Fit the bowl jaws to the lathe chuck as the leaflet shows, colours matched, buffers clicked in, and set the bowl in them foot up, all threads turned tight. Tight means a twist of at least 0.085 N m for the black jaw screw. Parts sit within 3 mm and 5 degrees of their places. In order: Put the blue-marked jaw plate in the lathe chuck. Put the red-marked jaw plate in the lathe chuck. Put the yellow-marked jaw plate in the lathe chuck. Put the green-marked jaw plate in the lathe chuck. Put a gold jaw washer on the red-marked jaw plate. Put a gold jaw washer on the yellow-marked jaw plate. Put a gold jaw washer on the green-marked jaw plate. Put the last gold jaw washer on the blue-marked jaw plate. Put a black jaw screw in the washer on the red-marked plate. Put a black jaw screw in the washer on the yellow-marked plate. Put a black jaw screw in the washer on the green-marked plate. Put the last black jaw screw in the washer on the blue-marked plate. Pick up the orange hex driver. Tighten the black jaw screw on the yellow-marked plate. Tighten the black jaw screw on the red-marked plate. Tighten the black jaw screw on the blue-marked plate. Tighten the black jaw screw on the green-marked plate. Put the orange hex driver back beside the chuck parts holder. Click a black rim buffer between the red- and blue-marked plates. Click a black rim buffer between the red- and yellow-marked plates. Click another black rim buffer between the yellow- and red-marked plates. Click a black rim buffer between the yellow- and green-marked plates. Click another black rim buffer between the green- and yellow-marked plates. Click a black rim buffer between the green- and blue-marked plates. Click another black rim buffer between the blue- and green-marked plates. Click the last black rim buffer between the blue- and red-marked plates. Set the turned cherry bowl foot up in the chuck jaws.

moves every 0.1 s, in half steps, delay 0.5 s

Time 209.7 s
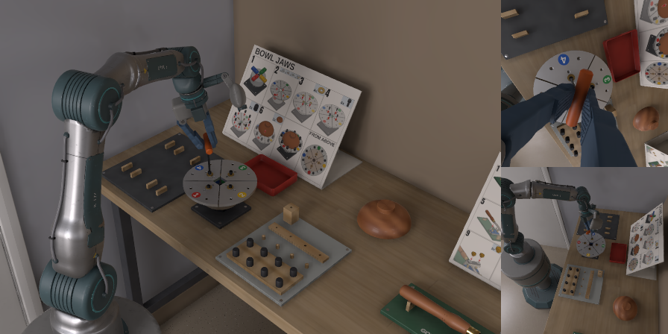C536 R471754626525597500597475501016e418668541

R492498504501398498500
R490496503501390498500
R489494502501388498500
R489496502500388500500
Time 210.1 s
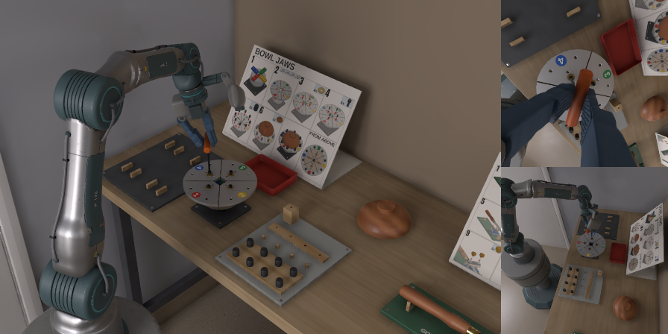C536 R471752626524597503596476514016e418667539

R488496499500390500500
R488498496500388500500
R488496493500386500500
R487498491500384500500
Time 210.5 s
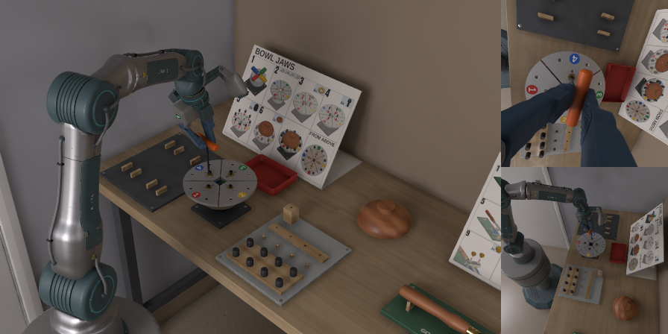C536 R469752627515597518561476575016e417665533

R488498489500384500500
R489498487498384499500
R492496487497384500500
R493498485497384500500
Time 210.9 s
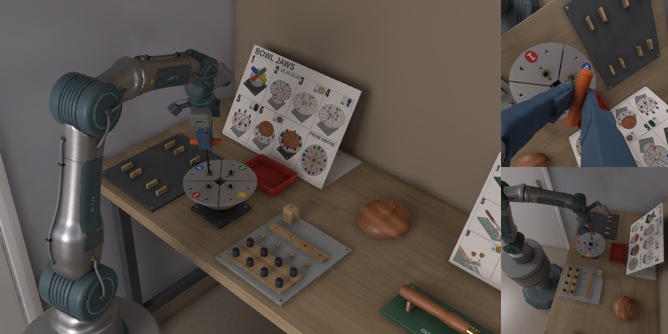C536 R467752628499597524496476597016e419665533

R496498485497384500500
R498498486498384499500
R499498487498384499500
R502498487498384499500
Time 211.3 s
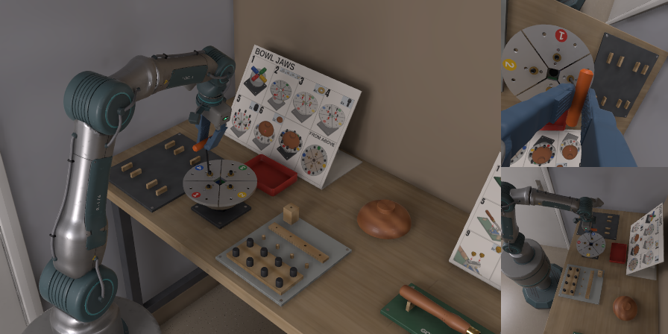C536 R465752625480597513418476552016e426669541

R504496488498384499500
R507496490498384499500
R508496493498384499500
R508498496500384497500
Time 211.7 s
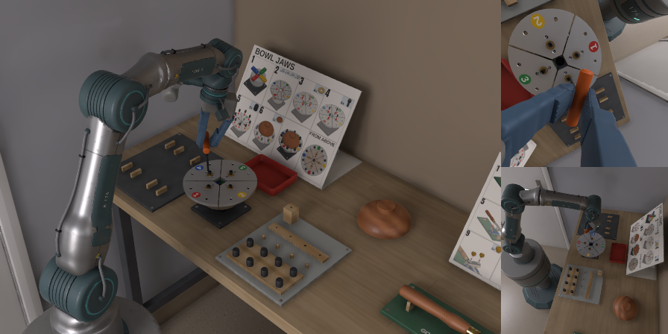C536 R465752623477597493407476472016e429673549

R507496498500386497500
R506496499500396497500
R504496501501414498500
R503496500501444498500
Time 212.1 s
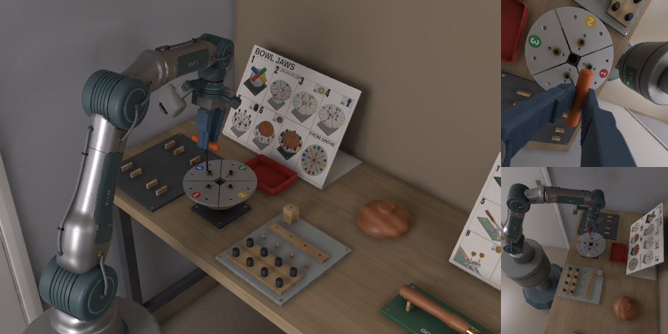C536 R467751621490597478461476411016e427674553

hold
hold
R498498499500500500500
hold
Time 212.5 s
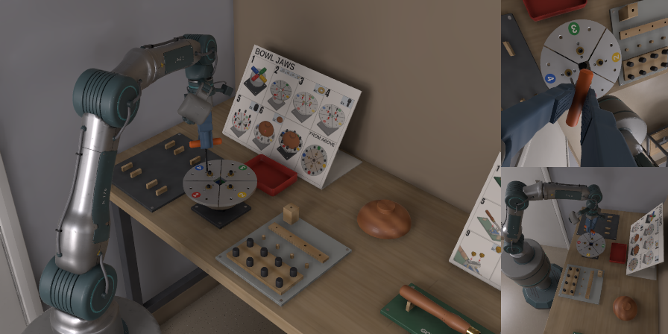C536 R468751621507597477529476407016e424672551

hold
R500498503
R505500511498500499500
R505502514
